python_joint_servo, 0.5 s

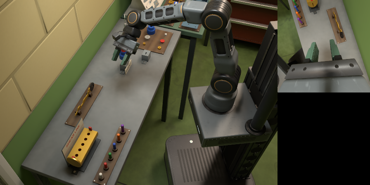R joints 29 11 103 49 62 72, 516 -108 217, 48 50 -72, 80 -59 12, 36. Torso joints 498. Base. Camera 524 850 1128, -6 -64 -76, -99 11 -1
arm.servo_j([0.504, 0.201, 1.806, 0.859, 1.087, 1.249])
arm.gripper.move(0.036)
torso.move(0.498)
base.move(0.000, 0.000, 0.000)

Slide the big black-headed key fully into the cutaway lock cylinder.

arm.servo_j([0.390, 0.585, 1.532, 0.850, 1.094, 1.222])
